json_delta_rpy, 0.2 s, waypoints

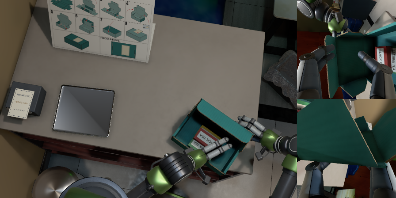R 502 -88 162, 27 89 -36, 16 33 93, 36, tips 0 -27 146, 12 26 146, -12 26 146. L 391 -35 214, 68 -65 -34, -24 24 -94, 58, tips 0 38 145, 12 -37 147, -12 -37 147. Base. Camera 134 137 1365, 28 9 -96, 33 -94 0

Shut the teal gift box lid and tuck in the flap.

{"right": {"position": {"x": -4.1, "y": 1.1, "z": -2.4}, "rotation": {"roll": -0.8, "pitch": -0.8, "yaw": -0.5}, "grip": 0.28, "thumb": {"thumb_x": 0.0, "thumb_y": 0.4, "thumb_z": 0.2}, "index": {"index_x": 0.0, "index_y": -0.8, "index_z": 0.5}, "middle": {"middle_x": 0.0, "middle_y": 0.7, "middle_z": 0.0}}, "left": {"position": {"x": 3.7, "y": -1.3, "z": -24.1}, "rotation": {"roll": 1.6, "pitch": 1.7, "yaw": 0.0}, "thumb": {"thumb_x": 0.0, "thumb_y": 0.5, "thumb_z": 0.5}, "index": {"index_x": 0.0, "index_y": 0.3, "index_z": 0.4}, "middle": {"middle_x": 0.0, "middle_y": 0.1, "middle_z": 0.1}}}
